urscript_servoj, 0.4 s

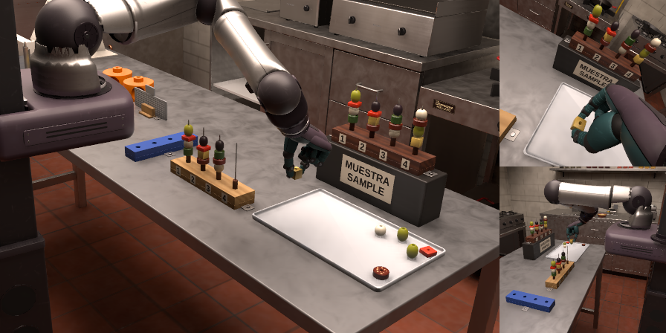R joints -12 86 -73 113 127 93 -104, 455 -191 127, -1 20 -98, 100 5 0, 8, tips 15 30 124, 15 60 126, 7 45 63, -10 42 56, -21 42 51. Torso joints 855. Base. Camera -319 -1090 657, 54 74 -41, 82 -57 5
servoj([-0.2149, 1.5093, -1.2663, 1.9637, 2.2179, 1.6223, -1.8117])
rq_move(234)
set_thumb([0.015, 0.030, 0.124])
set_index([0.015, 0.060, 0.126])
set_middle([0.007, 0.045, 0.063])
set_ring([-0.010, 0.042, 0.056])
set_little([-0.021, 0.042, 0.051])
set_torso([0.855])
set_base([0.000, 0.000, 0.0000])

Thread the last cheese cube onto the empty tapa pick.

servoj([-0.4935, 1.4353, -1.3159, 2.2076, 2.1518, 1.6949, -1.8842])
rq_move(255)
set_thumb([0.016, 0.038, 0.122])
set_index([0.017, 0.052, 0.123])
set_middle([0.007, 0.045, 0.062])
set_ring([-0.011, 0.043, 0.055])
set_torso([0.859])
